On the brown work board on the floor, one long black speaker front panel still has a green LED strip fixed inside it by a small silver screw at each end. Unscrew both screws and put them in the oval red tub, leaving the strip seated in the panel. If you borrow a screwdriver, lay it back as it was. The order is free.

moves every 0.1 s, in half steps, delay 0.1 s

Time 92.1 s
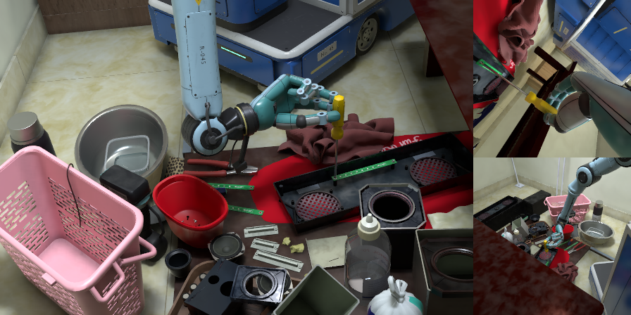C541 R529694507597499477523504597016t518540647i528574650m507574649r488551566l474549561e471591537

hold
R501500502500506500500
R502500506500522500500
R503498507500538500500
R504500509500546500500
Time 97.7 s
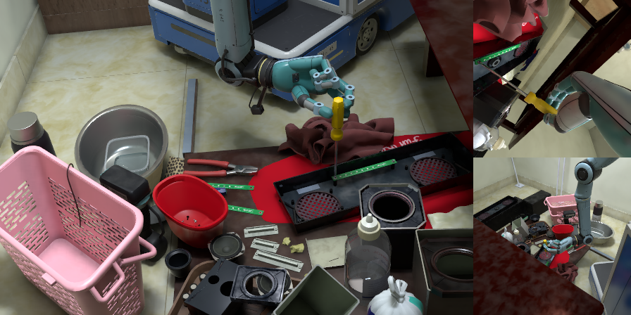C541 R531694507540498408592503540016t517539648i529574649m508574650r488551566l474549561e482582541

R487504495501434502500
R488504492501436502500t506530488m498486493
R490504491501436502500
R492504490501436502500
R492504490501436502500
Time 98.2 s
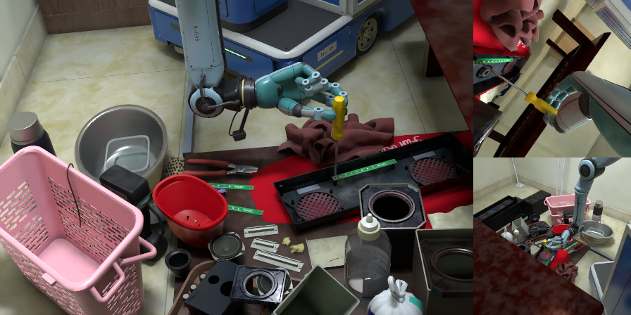C541 R530694507577498436564503577016t517539647i529574649m507574649r488551566l474549561e469583539

R493504488501436502500
R495502489501436502500
R496502491501448502500
R498500496
R500498500
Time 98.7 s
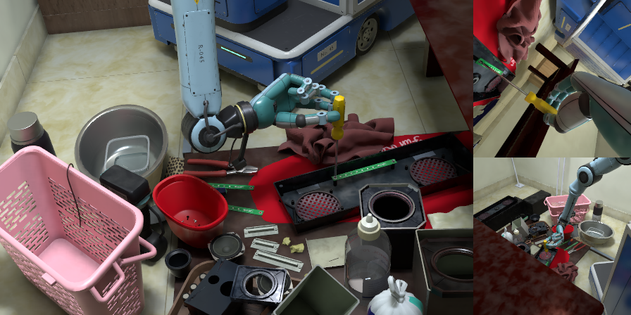C541 R530694507597498474526503597016t518539647i529574649m507574649r488551566l474549561e470591538

hold
hold
hold
R500500500500506500500
R502500504500522500500
R501500508500536500500
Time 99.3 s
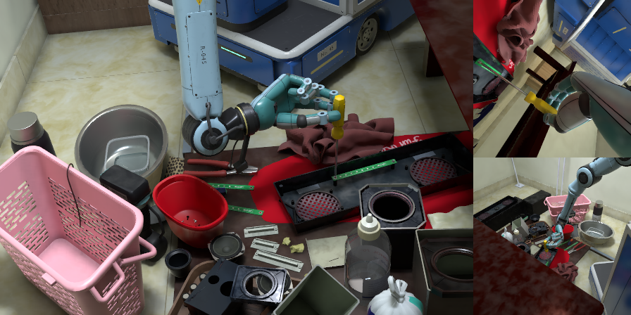C541 R530694507597499476524503597016t518539648i529574649m507573649r488551566l474549561e471592538

R503500512501544502500
R502500510501546502500
R502500510500548500500
R502500510500548500500
R504500509500548500500
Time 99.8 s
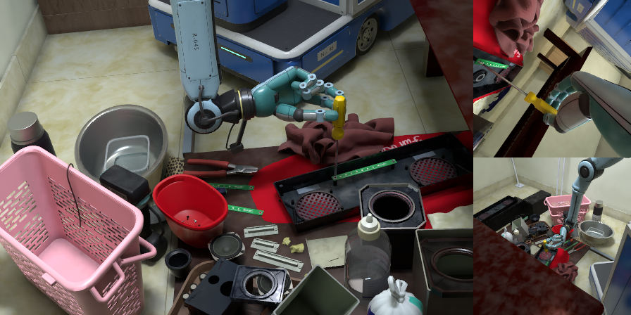C541 R530694507585499448552503585016t518539648i529574649m507573649r488551566l474549561e468584538

R506500508500548500500
R506500508500548500500
R506500508500548500500
R508500508500548500500
R508500508500548500500
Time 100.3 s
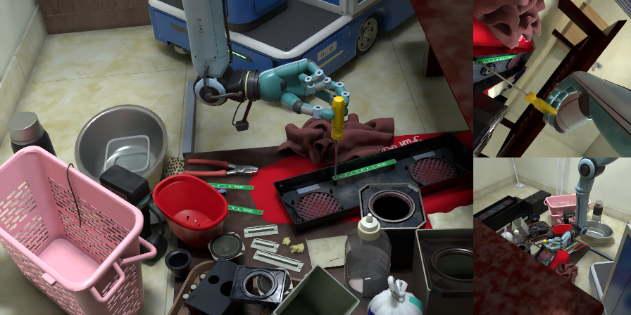C541 R530694507561499421579503561016t518539648i529574649m507573649r488551566l474549561e472581540

R507500506500550500500
R509500505500550500500
R509500507498550501500
R509500507498548501500
R509500505498548501500
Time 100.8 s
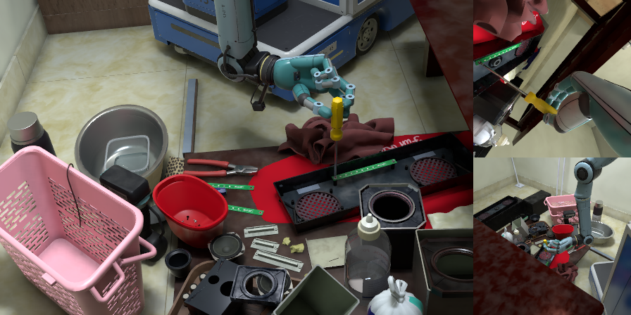C541 R530694507528500404596503528016t518539648i529574649m507573649r488551566l474549561e486581542

R510500502499550498500
R512500502499550498500
R512500503498550501500
R512498503498550501500
R512500502498550501500
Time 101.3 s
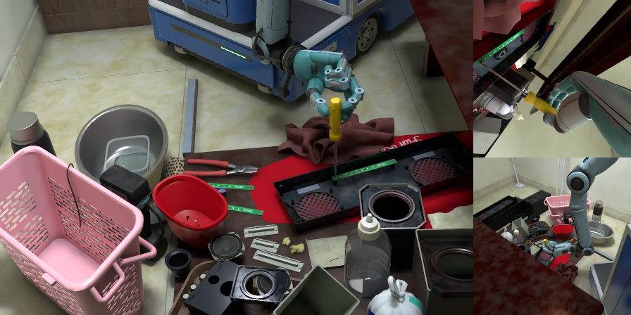C541 R531694507493500400600504493016t518539648i529574649m507573649r488551566l474549561e510582549

R512500502499550498500
R513500499499550498500
R513498499500550500500
R512500497500550500500
R512500497500550500500
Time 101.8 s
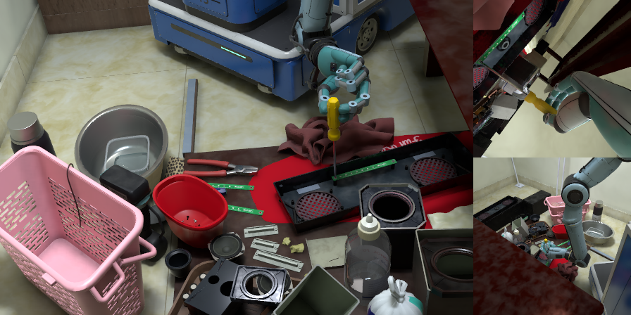C541 R531694507458499409591504458017t518539648i529574649m507573649r488551566l474549561e536581560

R514500496497550499500
R514498496499550498500
R514498496499544498500
R510500498500530500500
hold
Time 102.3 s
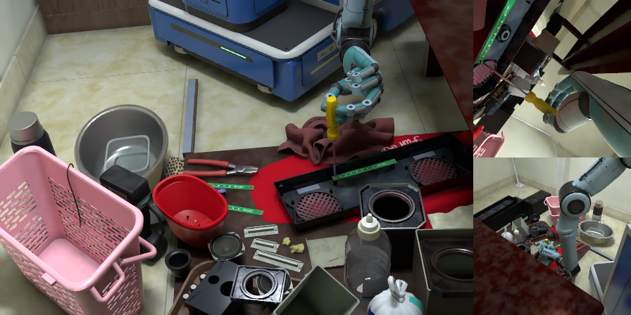C541 R531694508428499430570504428016t519539648i529574649m507573649r488551566l474549561e551581569

hold
hold
hold
R502502499
R500504500499496498500
R496504502500480500500
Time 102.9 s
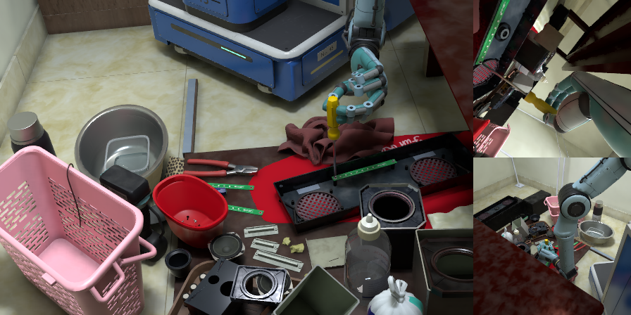C541 R532694508424499435565504424016t518539648i529574649m507573649r488551566l474549561e553581570

R492504506500460500500
R490504506500446500500
R489504509502440499500
R488504507502438499500
R486506508500436500500
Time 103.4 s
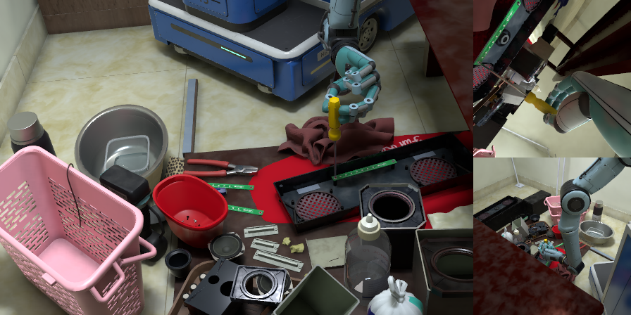C541 R532694507444499417583504444016t518539648i529574649m507573649r488551566l474549561e544581565

R485504506500436500500
R485504506500436500500
R485504506502436499500
R484504504502436499500
R484504503502436499500
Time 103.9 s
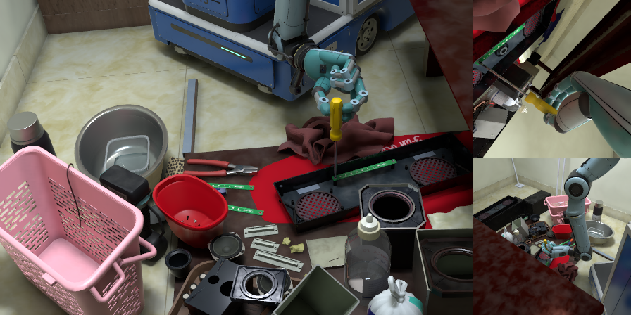C541 R531695507487499401599504487016t517539647i529574649m507574649r488551566l474549561e515583551

R486502502500436500500
R486504502500434500500
R487504499500434500500t506530488i496481493m500486494
R486504497500434500500
R485502495500436500500
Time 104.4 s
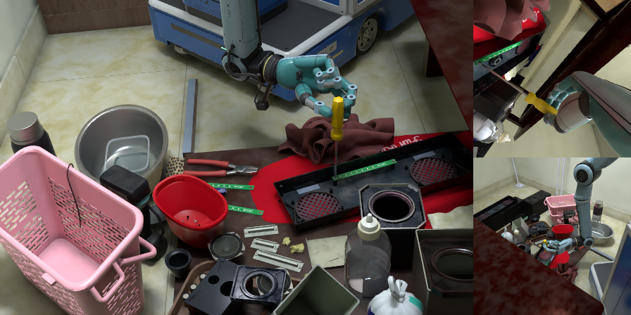C541 R531694507532498405595503532016t517539647i528574649m507574649r488551566l474549561e484582543

R487502495503436501500
R488502492503436501500
R490502491501436502500
R490504491501436502500
R492502490501436502500
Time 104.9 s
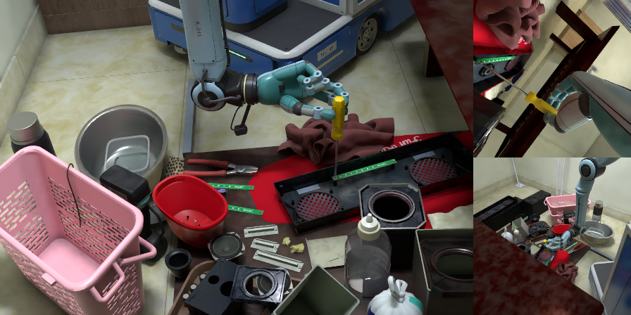C541 R530694507572498430570503571016t517540647i527574649m507574649r488551566l474549561e469582540

R494502490501438502500
R495502489501438502500
R495502489501442502500
R497500493501460502500
R499498498
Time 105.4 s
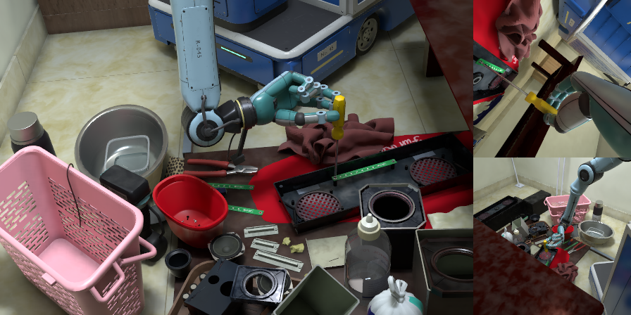C541 R530694507595499469531504595016t517540647i527574649m507574649r488551566l474549561e470590538

R501498502502496499500
hold
hold
hold
R501500502500508500500
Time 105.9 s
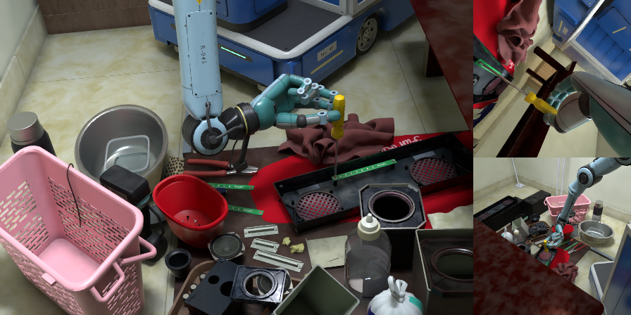C541 R530694507597499477523503597016t518540647i527574649m507574649r488551566l474549561e471592538

R502500506500524500500
R502500510500538500500
R502500510500546500500
R502500510500548500500
R502500510500548500500
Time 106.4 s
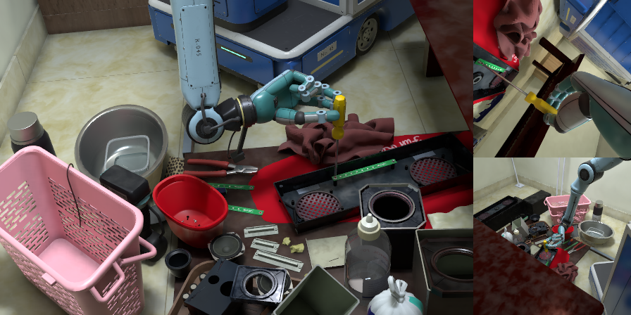C541 R530694507591499459541503591016t518540647i527574649m507574649r488551566l474549561e469587538

R504500509500548500500
R504502509500548500500
R506502508500548500500
R506500508500548500500
R506500508500548500500
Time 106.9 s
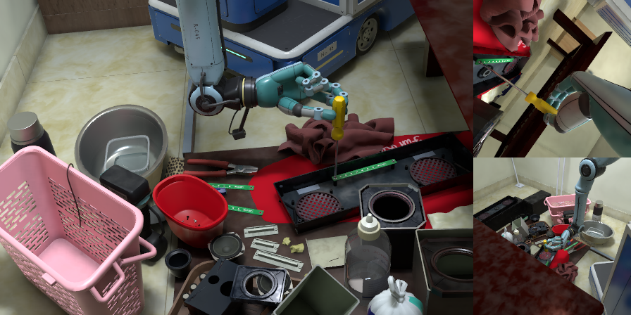C541 R530694507568499427573504568016t517540647i527574649m507574649r488551566l474549561e471581540

R508500508500548500500
R508500508500548500500
R508500508500548500500
R507500506500550500500t505530488i498482493
R509500505500550500500
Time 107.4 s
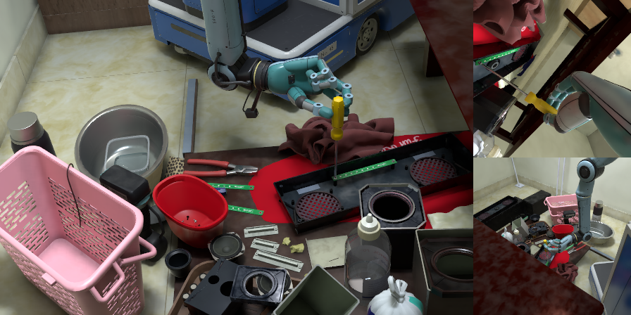C541 R530694508541499409591504541016t517539647i527574649m507574649r488551566l474549561e479581542

R510500504500550500500
R510500504500550500500
R510500504498550501500
R510500504497550499500
R510500504497550499500
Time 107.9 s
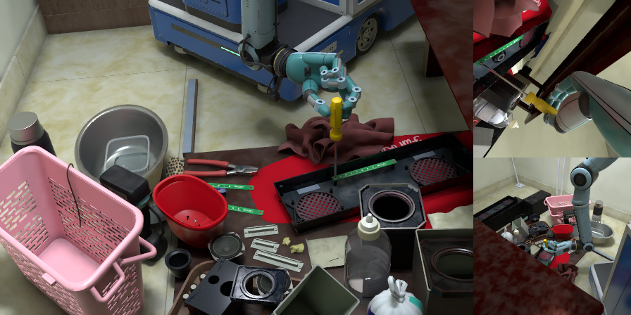C541 R531694507506500400600504506016t517539647i527574649m507574649r488551566l474549561e500581547

R512500502500550500500
R512500502500550500500
R511500500498550501500
R511500500497550499500
R513500499499550498500
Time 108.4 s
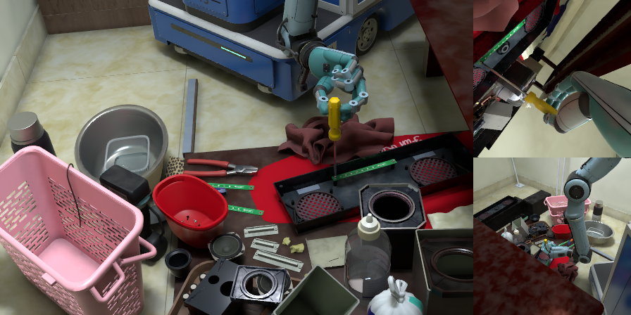C541 R531694507470499405595504470016t518539647i527574649m507574649r488551566l474549561e527582557

R513500499500552500500
R514500496500552500500
R514500496500552500500
R512500497499550498500
R512500497499540498500
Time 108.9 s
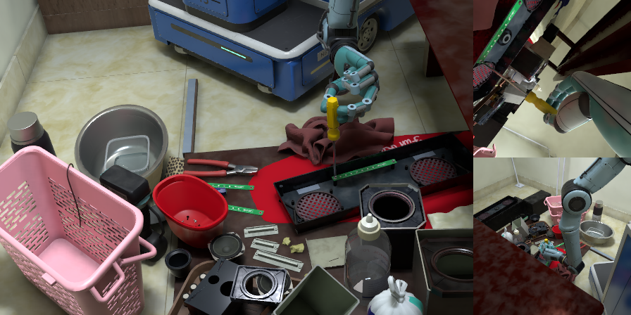C541 R531694507437498422578504437016t518539647i527574649m507573649r488551566l474549561e546581568

R508500499501526497500
hold
R504500498500504500500
Rt503530488i499482494
hold
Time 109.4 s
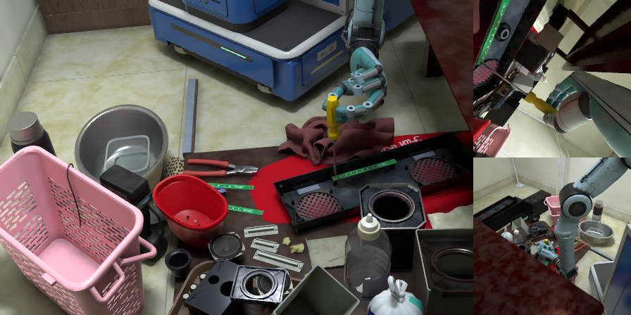C541 R531694508424499435565504424016t518539647i527574649m507573649r488551566l474549561e552581571

hold
R500504500
R498508501500496500500
R496506502500480500500
R492506506502460499500
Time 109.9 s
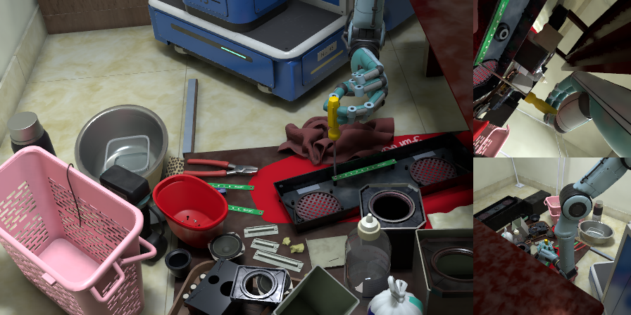C541 R532694507425498434566503425016t517539647i528574649m507574649r488551566l474549561e552581571

R489506509503446501500
R487506510503440501500
R487506510502438499500
R486506508502438499500
R484506509500436500500
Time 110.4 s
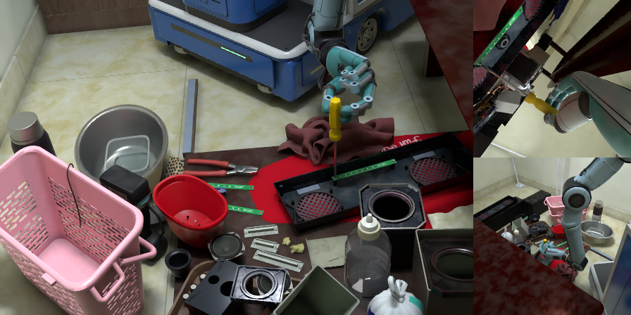C541 R532695507456499410590503456016t516540647i528574650m507574650r488551566l474549561e539582563

R485506506500436500500t506529489m499484493
R483506507501436502500
R483506507503436501500
R484506504503436501500
R484506503502436499500
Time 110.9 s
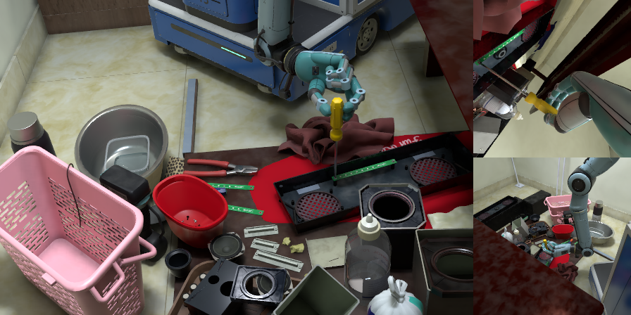C541 R531695507500499400600503500016t517540647i528574650m507574650r488551566l474549561e508583550

R486506502500434500500
R485504500500434500500
R487504499501434502500
R485504495501436502500
R487504495501436502500
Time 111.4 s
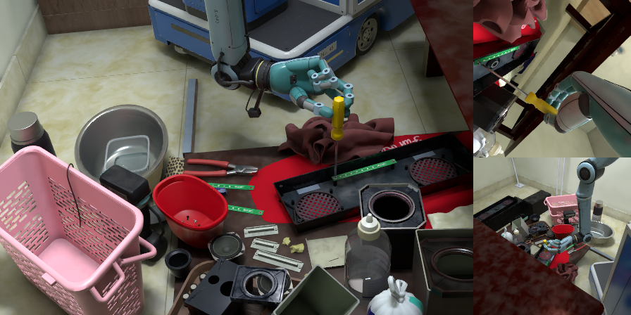C541 R531694508545498411589503545016t517540647i528574650m507574650r488551566l474549561e479582543

R488506492503436501500
R490506491501436502500
R492504490502436504500
R492504490502436504500
R492504490501436502500t506529489i497481493m500484492
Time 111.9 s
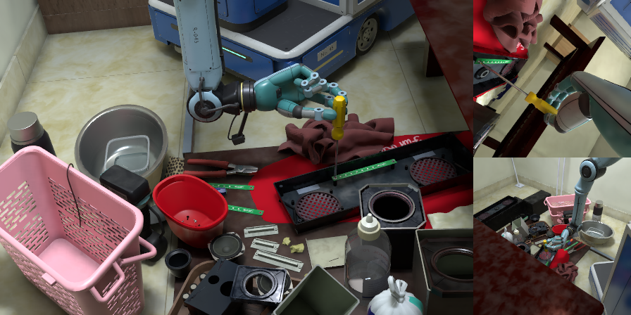C541 R530694507581498441559503580016t517540647i528574650m507574650r488551566l474549561e469584540

R494506490501438502500
R496506491501442502500
R498504494499460503500
R499502498499480503500
hold
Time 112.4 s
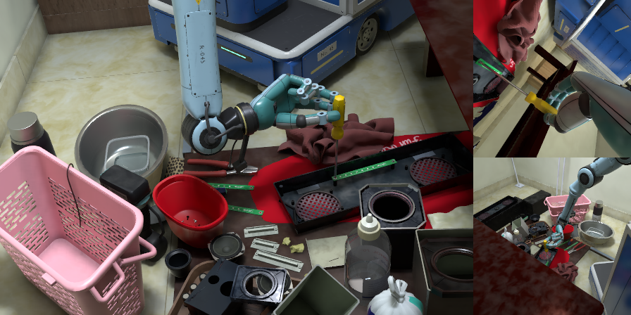C541 R530694507597498476524503597016t517540647i528574650m508574650r488551566l474549561e471592539

R501502502
R501502502500500500500
hold
hold
hold
hold
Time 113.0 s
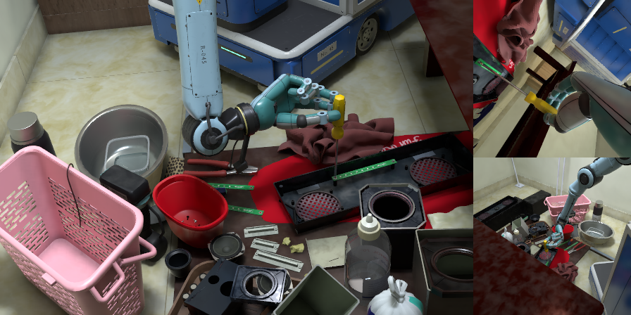C541 R530694507597499477523503597016t518540647i528574650m508574650r488551566l474549561e471593539

R500500500
R502500504500514500500
R502500506500530500500
R502500510501542502500
R502500510501546502500
R502500510499548503500
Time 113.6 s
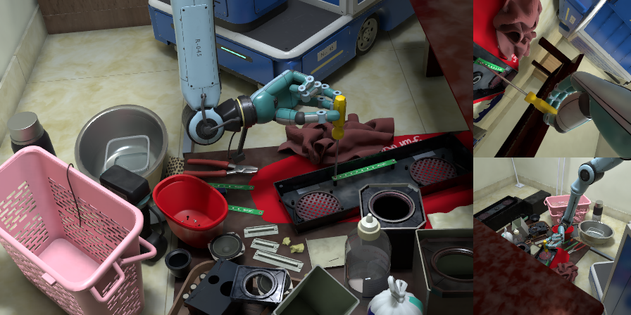C541 R530694507591499460540503591016t518540647i528574650m508574649r488551566l474549561e469588539

R502500510498548501500
R505500511500548500500
R505500511500548500500
R506500508500548500500
R506500508500548500500t506531488
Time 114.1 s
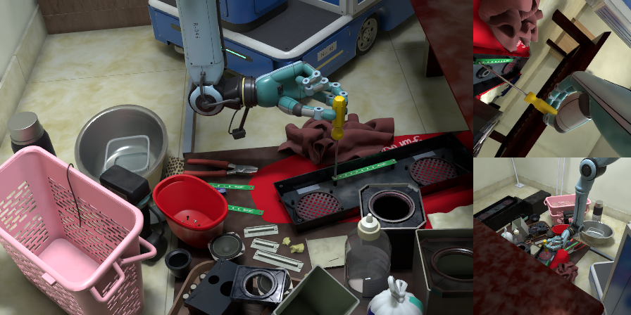C541 R530694507571499430570503571017t518539648i528574649m508573649r488551566l474549561e469582541

R506500508500548500500
R508500508500548500500
R508500508500550500500
R509500507500550500500
R509500507498550501500
